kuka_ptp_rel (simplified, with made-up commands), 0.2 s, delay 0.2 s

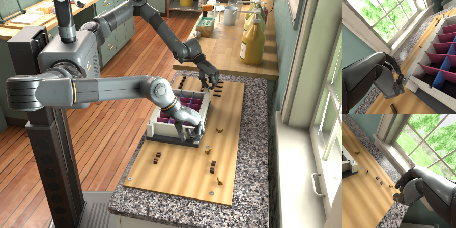R joints 61 116 -60 128 91 -47 31, 520 -378 215, -1 0 -100, 100 10 -1, 14, tips 17 32 124, 25 62 124, 6 62 125, -13 40 67. L joints 101 72 -116 108 86 -11 19, 644 152 107, 15 -13 -98, -72 66 -20, 4, tips 17 -30 108, 25 -57 109, 6 -44 68, -13 -41 60. Torso joints 689. Base. Camera 474 -1245 874, -1 84 -55, 100 2 0

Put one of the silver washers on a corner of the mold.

R: GRIP(14.7)
L: PTP_REL {A1 -0.02, A2 -0.14, A3 0.04, A4 -0.11, A5 -0.03, A6 -0.01, A7 0.08}
L: GRIP(0.0)
